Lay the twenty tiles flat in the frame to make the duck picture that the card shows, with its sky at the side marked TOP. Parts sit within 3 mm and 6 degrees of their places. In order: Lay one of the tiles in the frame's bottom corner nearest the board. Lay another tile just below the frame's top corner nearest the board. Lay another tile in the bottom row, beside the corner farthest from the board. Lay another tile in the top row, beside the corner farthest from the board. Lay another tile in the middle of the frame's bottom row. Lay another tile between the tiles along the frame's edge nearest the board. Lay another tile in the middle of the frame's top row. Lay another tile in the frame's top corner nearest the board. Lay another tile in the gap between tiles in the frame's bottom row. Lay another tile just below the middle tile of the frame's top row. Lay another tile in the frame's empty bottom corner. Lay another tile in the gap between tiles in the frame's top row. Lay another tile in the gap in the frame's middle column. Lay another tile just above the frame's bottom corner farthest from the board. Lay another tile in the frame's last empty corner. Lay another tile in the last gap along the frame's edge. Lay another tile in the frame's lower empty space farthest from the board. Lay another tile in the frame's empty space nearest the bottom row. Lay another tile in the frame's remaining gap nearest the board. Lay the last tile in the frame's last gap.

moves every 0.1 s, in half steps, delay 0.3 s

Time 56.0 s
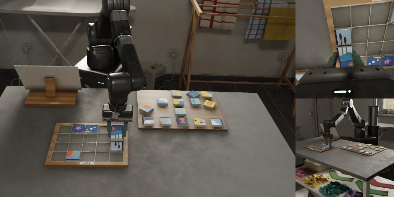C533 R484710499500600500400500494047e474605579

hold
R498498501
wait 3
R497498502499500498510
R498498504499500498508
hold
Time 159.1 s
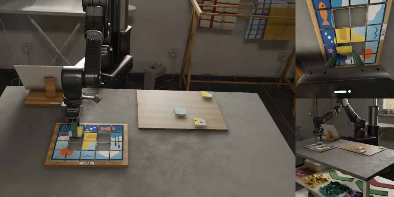C533 R444704496500600500506500400047e454601577

R502498503
hold
R500496503
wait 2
R500514503
R500528503
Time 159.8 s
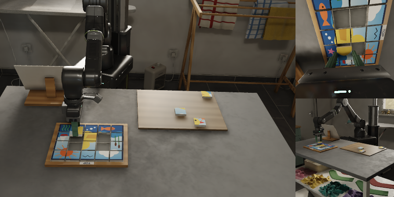C533 R445704496500600500506500400047e454601578

R500530503
R500522503
R500514503
R500506503
hold
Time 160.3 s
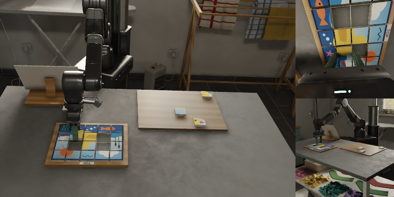C533 R445709496500600500506500400047e454603576

hold
R498498501500500500510
R498498501500500500508
hold
hold
hold
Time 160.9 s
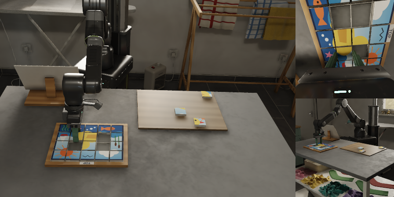C533 R445711496500600500506500400047e454604575

hold
R500496503
R500482503
R502466506
R513458513
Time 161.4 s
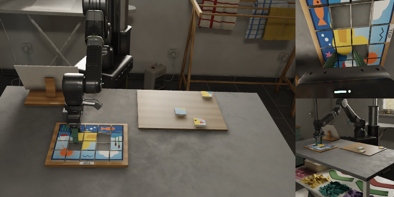C533 R445711496500600500506500400055e454604575

R529458521
R558464539
R583470557
R598480568500502500500
R605490570
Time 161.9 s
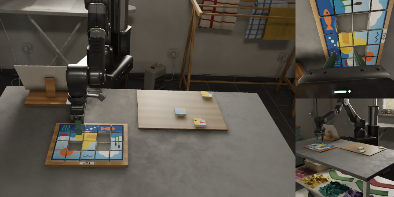C533 R449702499500600500506500400055e455599579

R607496572
R605496573
R605498573
R607498572
R607498572
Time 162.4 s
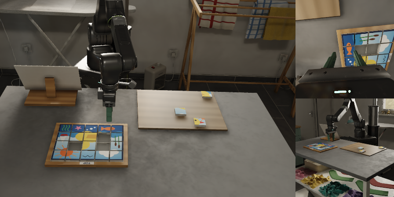C533 R477699517500600500505500400055e467589593

R605498573502502499500
R607498572
R607498572
R607500572
R607498572
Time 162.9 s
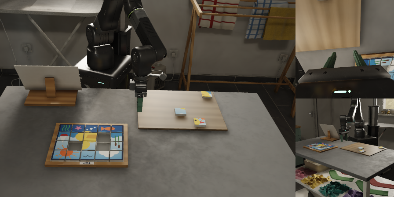C533 R507699537500600500504500400055e480584605

R607498572
R605498573
R605500573500502500500
R605500570
R605500570
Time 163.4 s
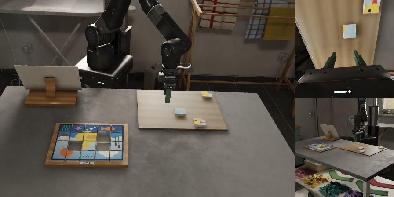C533 R536699556500600500504500400055e492584616

R605502570
R605508570
R602516570
R589520560
R568520546
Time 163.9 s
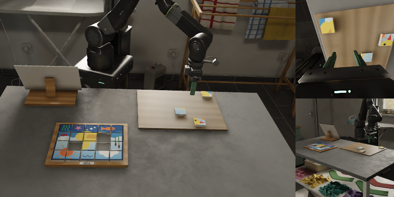C533 R566699575499600500503500400055e506588625

R539516528500502497500
R517512512
hold
hold
R497498500
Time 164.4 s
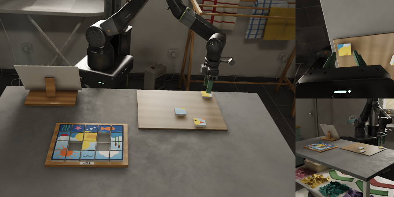C533 R585705588500600500503500400055e519596631

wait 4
R496500498
hold
hold
hold
R497514500
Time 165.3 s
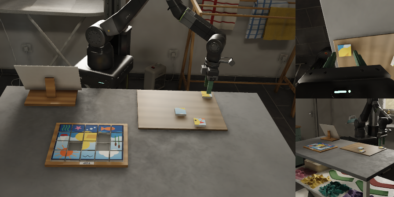C533 R585705588500600500503500400055e519596631

R497530500
R497530500
R498520501500500500488
R498510501
hold
hold
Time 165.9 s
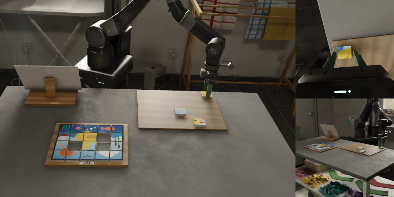C533 R585710587500600500503500400055e521599630

hold
hold
R499498498500500500495
hold
hold
hold
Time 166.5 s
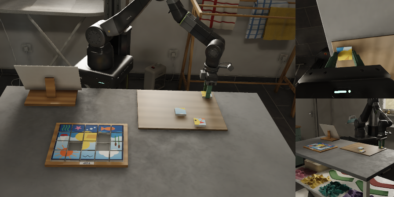C533 R585712588500600500503500400047e521599630

R498480501
R494460499
R485452491
R471458479
R445466459
R423472441500498500500
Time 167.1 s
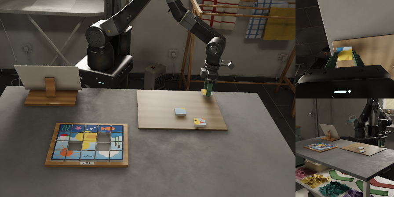C533 R584707587500600500503500400047e520597630

R409480429
R405490427
R404496425
R404498425
R401498425
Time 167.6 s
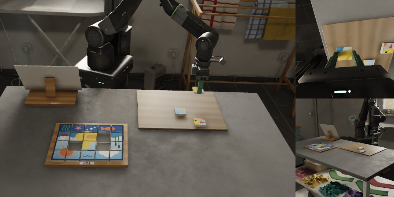C533 R569699575500600500504500400047e509590626

R401498425
R402498427500498500500
R404498425
R404498425
R404500425498500501500
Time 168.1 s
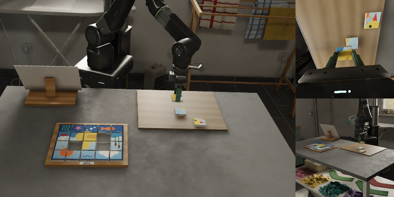C533 R542699554500600500504500400047e497587615

R402498427
R402498427
R403498428
R405500427498498501500
R404500425
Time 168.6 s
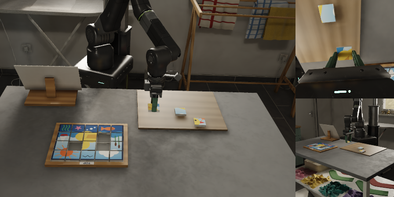C533 R516699534500600500505500400047e486588604

R402500427
R403506428500500500500
R408512430
R419516439
R436516454
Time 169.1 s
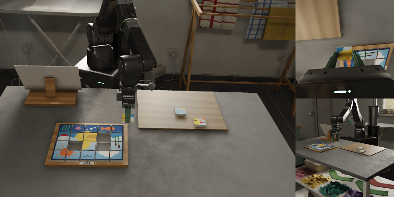C533 R490699513500600500506500400047e475593591

R462512474
R483506491
R494500499
R498500501
hold
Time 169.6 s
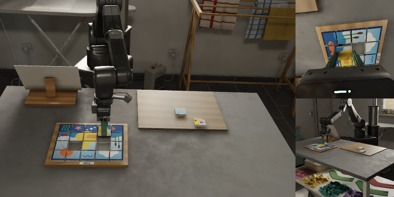C533 R471704498500600501506500400047e467601580

hold
hold
hold
R500496503
R499496506
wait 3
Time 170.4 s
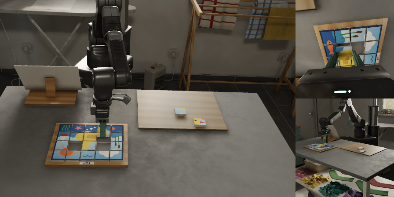C533 R470704498500600500506500400047e467602579

R498512501
R498526501
R500530503
R500522503
R500514503
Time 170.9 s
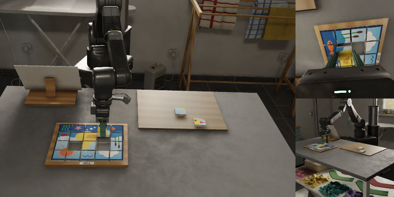C533 R470705498500600500506500400047e467602579

R500506503
hold
hold
hold
R498498501500498500510
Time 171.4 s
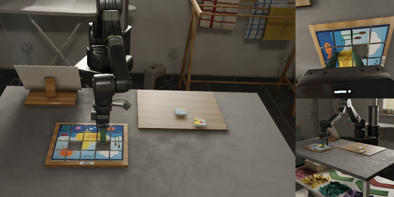C533 R470711498500600500506500400047e467604577

R498498501500498500508
hold
hold
R498490504
R498474504
R506460508
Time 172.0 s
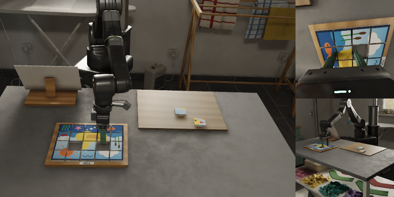C533 R471711498500600500507500400057e467604577

R519456515
R543460530
R570466547500502500500
R591476561
R600486567
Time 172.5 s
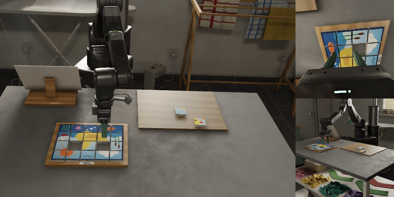C533 R472704499500600500506500400055e468601581

R602494570
R602498570
R604498569
R604498569
R605498570
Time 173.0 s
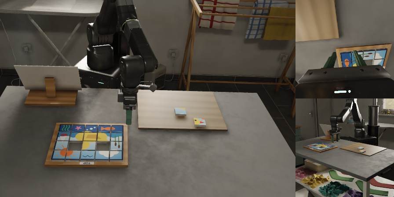C533 R494699513500600500506500400055e478593592

R602500570499502498500
R602506570
R602512570
R595518563502500499500
R579520553
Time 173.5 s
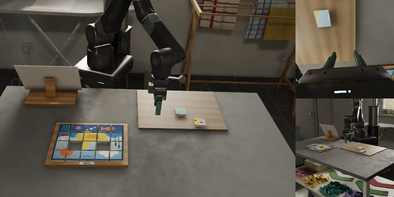C533 R525699533500600499505499400055e491590603

R554518537
R526514520
R508506507
R501502502
hold
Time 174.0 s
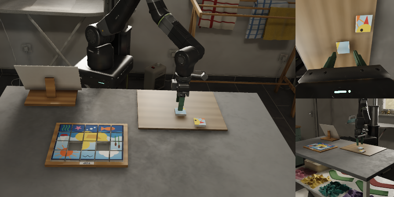C533 R547703547500600500504500400055e503593610

R498498501
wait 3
R497498500
hold
hold
R498500501
hold
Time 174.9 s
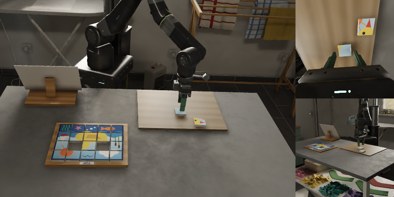C533 R550705549500600500505500400055e503594610

R498502501
R498514501
R498528501
R498530501
R498522501500500500488
hold
R498502501
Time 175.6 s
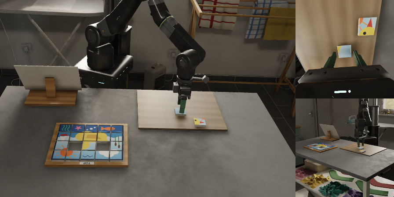C533 R550707549500600500505500400055e505595609

hold
hold
hold
R498498501500500500495
hold
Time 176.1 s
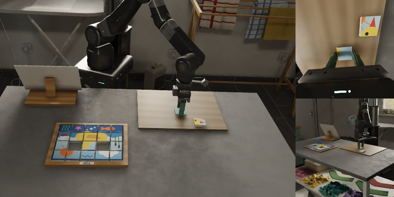C533 R550711549500600500505500400047e506597608

hold
R498480501
R496460501
R487452493
R472458481
R449466461
R429470444
R414482432
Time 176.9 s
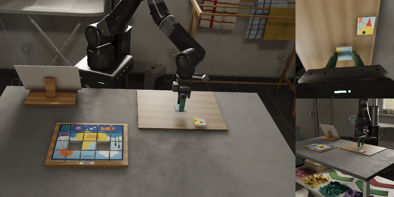C533 R549705548500600500505500400047e503594610

R409490426
R408496427498498501500
R406498428
R408498427
R408498427
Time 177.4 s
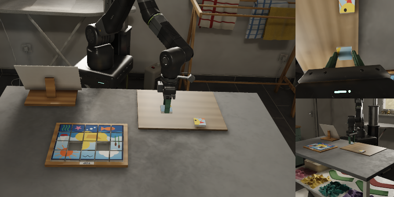C533 R530699532500600501505500400047e493592603

R409498429
R409498429
R409500429
R409502429
R409506429
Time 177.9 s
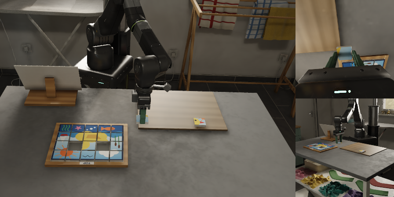C533 R505699512500600500505500400047e482596591

R410512430
R423516441500498500500
R440516455
R464512473
R481506489
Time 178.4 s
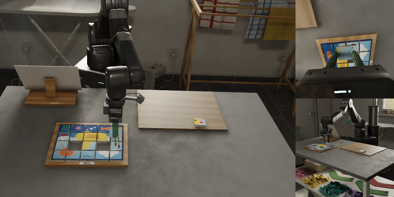C533 R480701492500600500505500400047e471606577

hold
R500498503
hold
hold
hold
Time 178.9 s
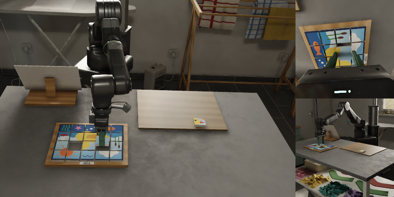C533 R471704485500600500506500400047e467612571

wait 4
R498512504
R498526504
R500530503
R500522503
R500512503
R498506501
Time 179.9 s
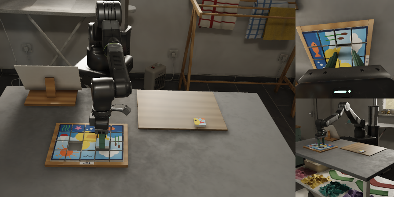C533 R471708485500600500506500400047e468613571

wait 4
R500498503500500500510
R500498503500500500508
hold
hold
hold
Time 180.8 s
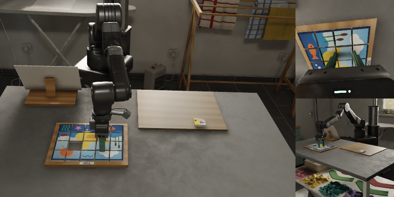C533 R471711485500600500506500400047e468615570

hold
R500488503
R498474504
R505460506
R520456512
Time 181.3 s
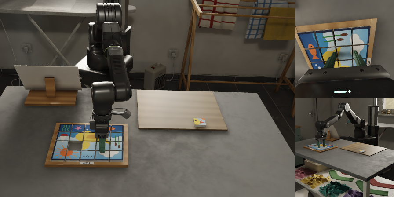C533 R471711485500600500506501400055e468615570

R547460524
R575466538500502500500
R596476549
R607484553500502500500
R611494555
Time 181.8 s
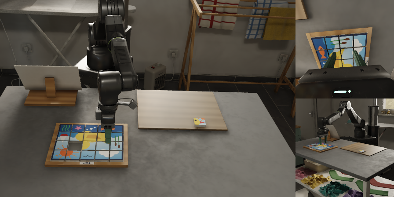C533 R478701488500600500506500400055e470610574

R613498557499502498500
R613498557
R611496555500502500500
R611498555
R611498555500502500500
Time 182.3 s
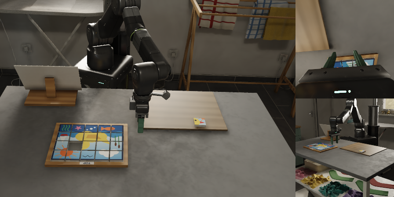C533 R509699503500600500504500400055e484604584

R611498555
R613500557500502497500
R613506557
R611512555500502500500
R601518551500502500500
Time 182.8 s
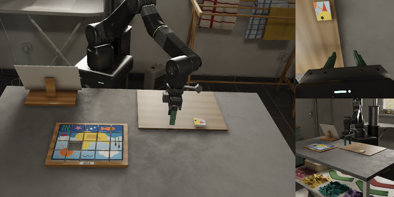C533 R540699517499600500503500400055e498604592

R584520543
R559518530
R531514517
R509506505
R500502503
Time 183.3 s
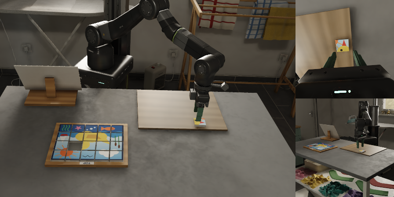C533 R565703529500600500501500400055e513611599

hold
R498498501
R498498501500502500500
hold
R498498501
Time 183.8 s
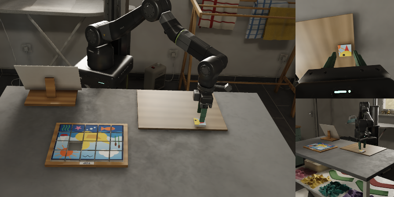C533 R569705531500600500501500400055e515613600

R498506501
R497522502
R497530502
R498526501
R498514501500502500488
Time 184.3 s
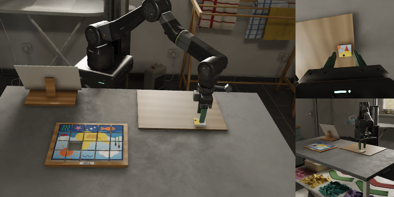C533 R569706531500600500500500400055e516613599

R498504501
hold
hold
hold
hold
